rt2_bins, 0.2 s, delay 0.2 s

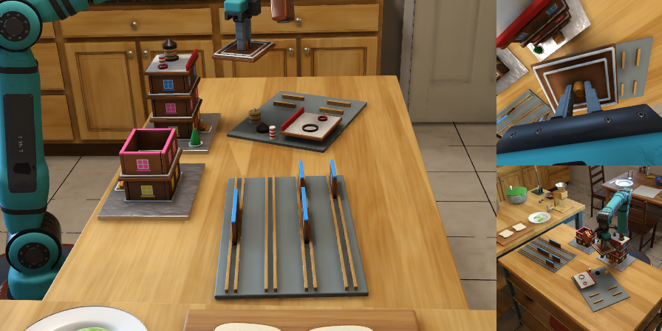R 568 338 1108, 0 1 -100, 11 99 1, 21. Base. Camera 1120 -1228 1597, -30 84 -45, 95 31 -5

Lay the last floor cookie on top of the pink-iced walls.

0 116 86 132 127 128 139 209 128 128 128
